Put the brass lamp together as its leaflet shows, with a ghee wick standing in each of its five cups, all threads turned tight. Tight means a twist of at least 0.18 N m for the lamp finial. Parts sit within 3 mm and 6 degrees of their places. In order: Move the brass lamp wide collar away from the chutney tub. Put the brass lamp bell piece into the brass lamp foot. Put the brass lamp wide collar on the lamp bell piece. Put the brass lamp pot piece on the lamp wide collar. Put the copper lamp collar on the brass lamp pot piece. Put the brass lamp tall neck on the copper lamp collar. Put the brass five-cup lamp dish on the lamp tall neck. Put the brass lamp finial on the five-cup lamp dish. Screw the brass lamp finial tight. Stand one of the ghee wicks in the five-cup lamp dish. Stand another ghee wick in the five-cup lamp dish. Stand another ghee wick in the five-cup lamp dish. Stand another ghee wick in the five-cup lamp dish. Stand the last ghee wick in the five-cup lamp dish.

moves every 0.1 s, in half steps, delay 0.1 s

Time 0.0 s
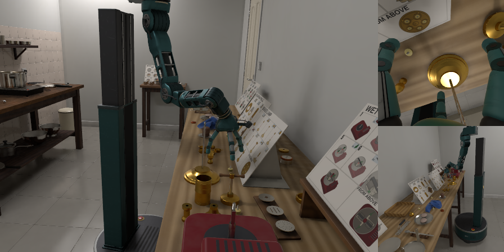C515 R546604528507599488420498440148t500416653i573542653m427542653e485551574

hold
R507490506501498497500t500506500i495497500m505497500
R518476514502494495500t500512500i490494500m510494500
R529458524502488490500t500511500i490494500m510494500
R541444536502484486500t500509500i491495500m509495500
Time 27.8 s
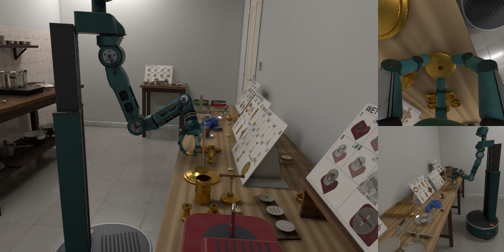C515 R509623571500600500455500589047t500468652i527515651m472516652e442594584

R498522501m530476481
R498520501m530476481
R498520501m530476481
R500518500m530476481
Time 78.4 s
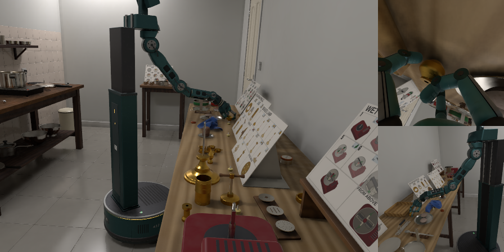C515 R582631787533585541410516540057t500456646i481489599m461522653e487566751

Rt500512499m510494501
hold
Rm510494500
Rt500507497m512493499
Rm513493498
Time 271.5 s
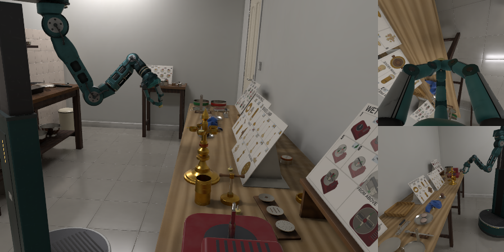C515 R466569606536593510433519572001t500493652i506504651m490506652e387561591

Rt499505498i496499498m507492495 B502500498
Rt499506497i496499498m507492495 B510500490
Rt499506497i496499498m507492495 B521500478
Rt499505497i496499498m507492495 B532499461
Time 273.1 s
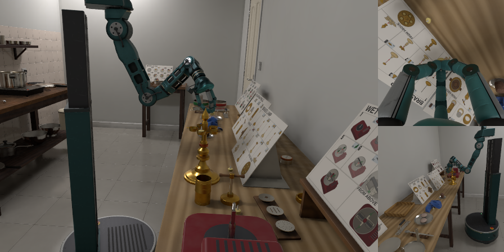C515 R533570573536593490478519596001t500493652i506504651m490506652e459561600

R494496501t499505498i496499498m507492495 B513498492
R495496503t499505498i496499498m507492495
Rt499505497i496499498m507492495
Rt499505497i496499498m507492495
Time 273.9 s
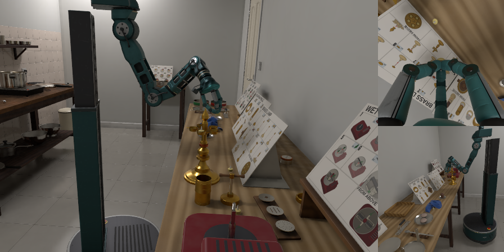C515 R537569571536593489480519596001t500493652i506504651m490506652e462561600

Rt499505498i496499498m507492495
Rt499505497i496499498m507492495
Rt499505497i496499498m507492495 B500500500
R502494490501504502500t499505497i496499498m507492495
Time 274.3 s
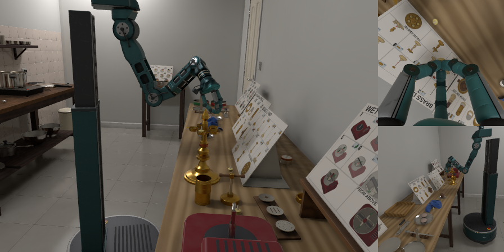C515 R537569571536593489481519596001t500493652i506504651m490506652e462561600

R503486474503508505500i496499498m507492495
R499478452503512512500t499505498i496499498m507492495
R491470434503514516500t499505498i496499498m507492495
R486470420505514520500i496499498m507492495
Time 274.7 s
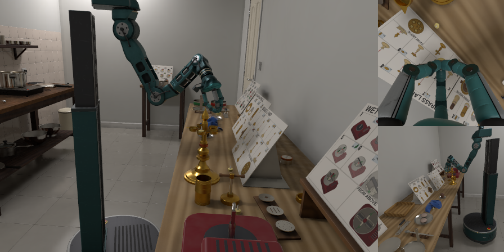C515 R536566563529595489486516598001t500493652i506504651m490506652e470556595

R482478411507514519500t499505497i496499498m507492495
R484488410507510519500t499505497i496499498m507492495
R487500417507504519500t499505497i496499498m507492495
R490506432505502515500t499505497i496499498m507492495
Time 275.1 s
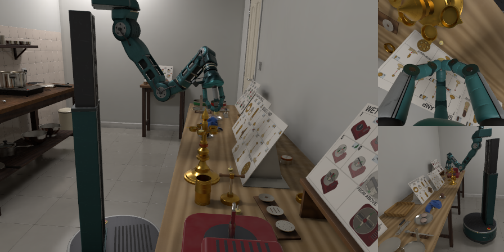C515 R533562545514599492493509599001t500493652i506504651m490506652e477549584

R488508452504500509500t499506497i495498497m508491494
R491506476503500505500t499507497i493498497m509491494
R496502491t499505498i496499498m507492495
Ri496499498m507492495
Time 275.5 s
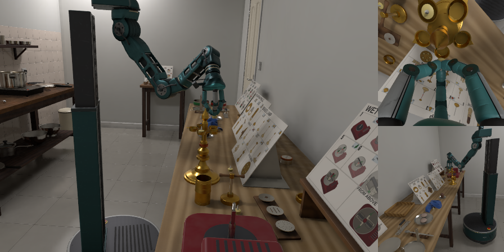C515 R530564536507600496492505600000t500493652i506504651m490506652e478547579

Rt499505497i496499498m507492495
Rt499505497i496499498m507492495
R500514500498500501500t499505497i496499498m507492495
R498532501t499505497i496499498m507492495
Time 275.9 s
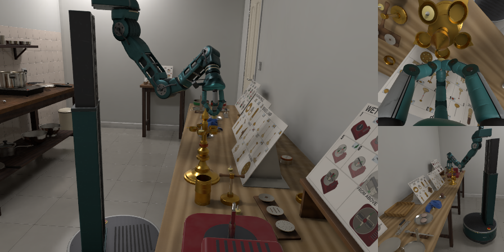C515 R530564535507600495492506600001t500493652i506504651m490506652e477547580

R498540501498500501500i496499498m507492495
R500540500t499505498i496499498m507492495
R500532500t499505498i496499498m507492495
R500526500t499505498i496499498m507492495
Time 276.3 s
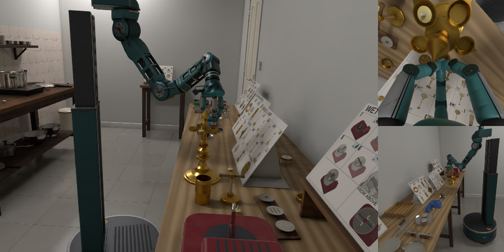C515 R530572535506600494492506600001t500493652i506504651m490506652e474550581

R500516500t499506497i496499498m507492495
R500506500t499506497i496499498m507492495
Rt499506497i496499498m507492495
Rt499506497i495499498m507492495
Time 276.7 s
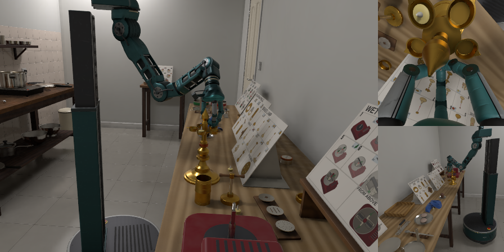C515 R530575535507600494492507599001t500493652i506504651m490506652e473551582

Rt499505497i496499498m507492495
Rt500503499i498500499m503496498
Rt500499500i501500500m499500500
hold
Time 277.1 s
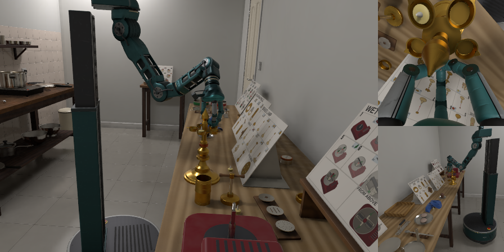C515 R530575535507600494492507599001t500492652i506504651m490506652e473551582

Rt500498500i502501500m499501500
Rt500498500i502501500m498501500
Rt500497500i504502500m497502500
Rt500490500i509505501m492505500
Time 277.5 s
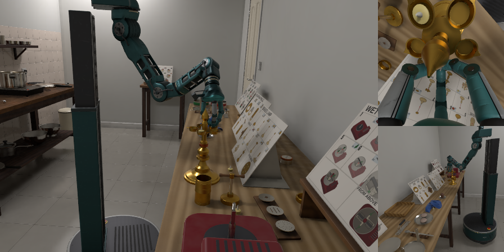C515 R530575536506600494492506599006t500490653i508505651m488507652e473551582

Rm493504500
Rm496502500
Rt500497500i503502501m500500501
R500488500
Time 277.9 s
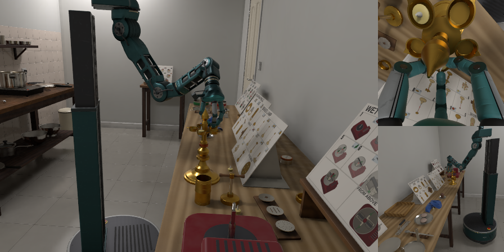C515 R530575536507600494492507599023t500481653i516509651m481511652e473551582

R500468500i503502501
R506454504499498498500i501501501
R515450508499494498500
R536464520500486496500
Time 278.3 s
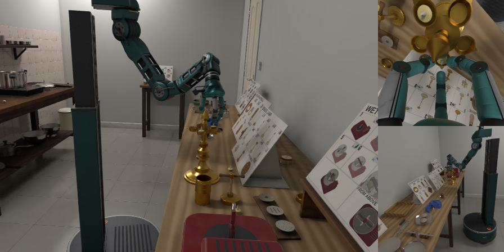C515 R531568536507600494491507599024t500480653i518510653m482510653e477548581

R563486534501476493500
R577510541503470492500
R578526538506468493500
R570546531506466493500
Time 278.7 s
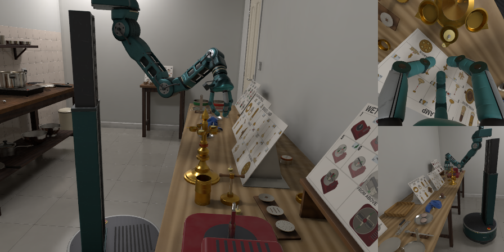C515 R545566543513599497473506596024t500480653i518510653m482510653e481545583

R561564522506466495500
R554578516505466497500
R549582514503468496500
R542586518499468498500
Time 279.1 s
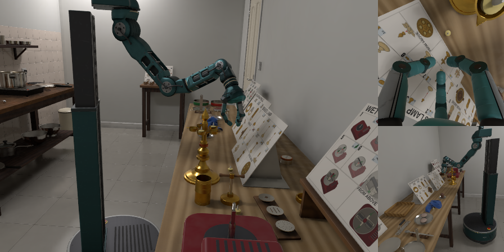C515 R558581548514599505450503586024t500480653i518510653m482510653e482544583

R532586520494468501500
R516584515492468502500
R498580505492472502500
R488568499492478502500
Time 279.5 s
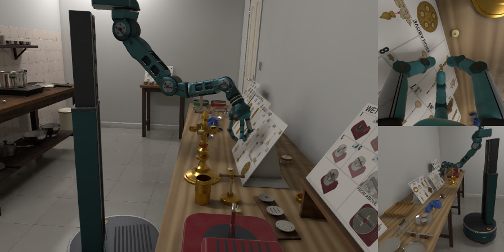C515 R564599552511599504431505572024t500480653i518510653m482510653e482545584

R486550493493486503500
R488530494496492502500
hold
hold
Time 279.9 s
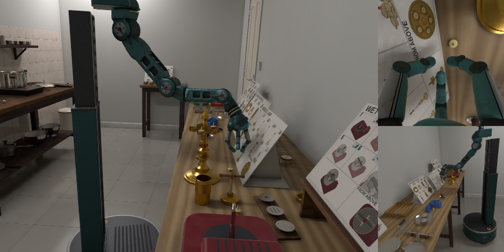C515 R561608551509600501424506565024t500480653i518510653m482510653e481546584

hold
hold
hold
R487518495
R474538492
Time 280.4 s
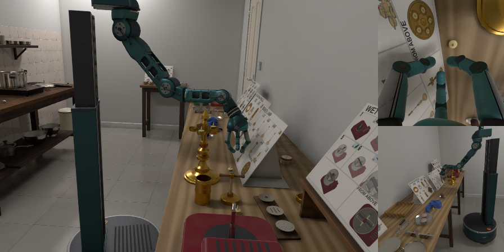C515 R561608550509600501424506565024t500480653i518510653m482510653e480547584

R468556493499500503500
R473564495
R483560497
R493546499
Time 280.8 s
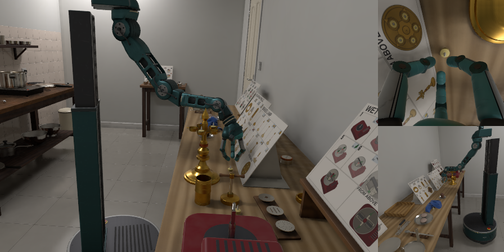C515 R555619549508600501424506565024t500480653i518510653m482510653e477549584

R499534498
R499526498
R500512500
hold
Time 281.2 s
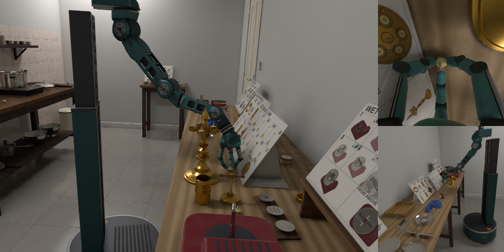C515 R554628549508600501424506565024t500480653i518510653m482510653e479547583

hold
hold
Rt500505500i495497500m505497500
hold
Rt500505500i494497500m505497500
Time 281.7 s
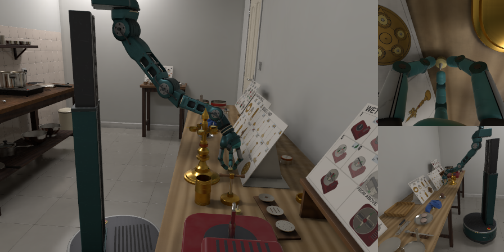C515 R554628549508600501424506565020t500482653i516509653m484509653e479547583

Rt500505500i494497499m505497499
Rt500505500i494497499m505497499
Rt500505500i495497500m505497500
Rt500505500i495497500m504498500
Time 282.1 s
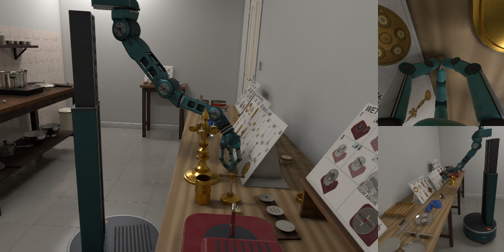C515 R554628549508600501424506565006t500488653i509505652m490506652e479547583

Rt500501500i495497500m500500499
Rt500503498i497498497m504498497
R500504500t500506496i494496495m508495495
Rt500509495i492496494m511494494
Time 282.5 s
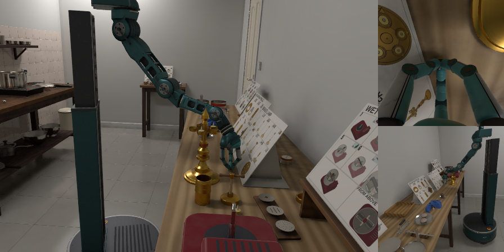C515 R554628549508600501424506565002t500490653i506504652m491505652e479547583

Rt500508496
R500488500
R500468500
R500448500m510494495
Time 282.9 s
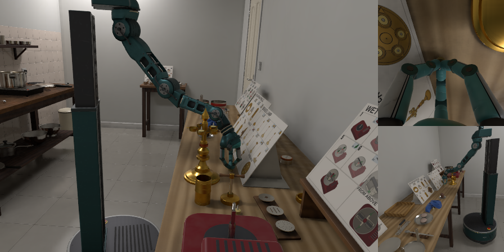C515 R554626549508600501424506565000t500490652i506503651m492505652e478548583

R498438501t500508496
R499428503t500509496i492496496m510493494
R501418506m510493494
R501406515500498500500m510493493
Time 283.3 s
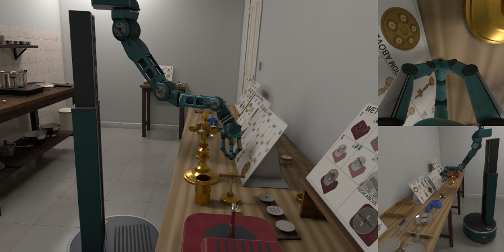C515 R554612549509600501424506565000t500491652i506503651m492505652e475551585

R498400523498496501500
R492398530496494500500i492496495m510493493
R487396533496494500500m510493494
R478398533495498498500m510493494
